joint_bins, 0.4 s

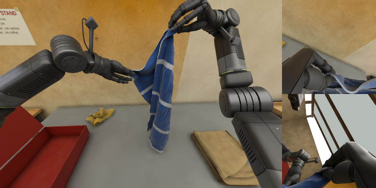R joints 100 20 -20 45 136 -99 -75, 463 -133 666, 8 91 -41, -65 36 67, 0, tips 14 40 125, 22 51 126, 4 51 127, -12 47 122, -28 49 109. L joints 102 39 -65 107 76 -66 123, 498 14 505, 15 -91 -39, -92 -28 28, 0, tips 15 -39 125, 22 -53 126, 6 -53 126, -13 -47 121, -28 -49 110. Torso joints 316. Base. Head -3 29. Camera 97 -5 633, 86 -4 -50, -5 -100 0

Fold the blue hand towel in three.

118 135 126 148 125 146 158 0 128 128 128 128 128 128 128 128 128 128 128 128 128 128 128 149 126 127 123 135 93 143 0 128 128 128 128 128 128 128 128 128 128 128 128 128 128 128 128 128 128 128 128 128
